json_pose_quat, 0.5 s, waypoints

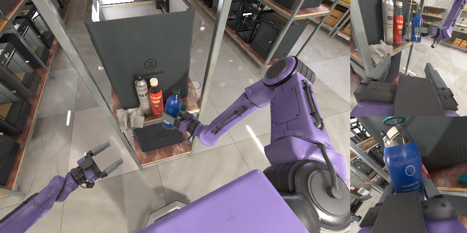R 525 -190 113, 89 45 -9, 37 -83 -41, 67. L 450 105 84, 33 -94 -14, -94 -33 0, 94. Camera 117 -31 699, 53 -24 -81, -41 -91 0
{"right": {"position": [0.525, -0.190, 0.113], "rotation": [0.289, -0.738, -0.015, -0.610], "gripper": 0.067}, "left": {"position": [0.450, 0.105, 0.084], "rotation": [0.380, 0.615, -0.436, 0.536], "gripper": 0.094}}

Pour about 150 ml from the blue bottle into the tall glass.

{"right": {"position": [0.545, -0.247, 0.115], "rotation": [0.354, -0.757, 0.144, -0.530], "gripper": 0.060}, "left": {"position": [0.450, 0.105, 0.085]}}
